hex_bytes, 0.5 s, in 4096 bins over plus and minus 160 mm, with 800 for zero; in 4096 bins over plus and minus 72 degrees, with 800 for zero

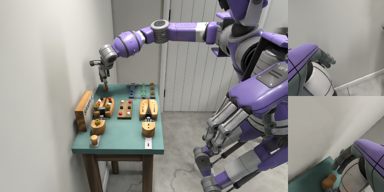R -222 516 994, 0 100 0, -37 0 93, 38, tips 15 20 124, 24 73 125, 7 73 126, -10 40 66. L 172 241 266, 0 100 0, 99 0 17, 96, tips 15 12 123, 21 -106 124, 4 -106 125, -13 -107 122. Base. Camera 573, 0 52 85, 100 0 0

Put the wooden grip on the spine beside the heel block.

8008008008008008004748056557EF79E99D7EB7FC68A586800800800800800800800800800000800800800800800800800800800800800800800800800
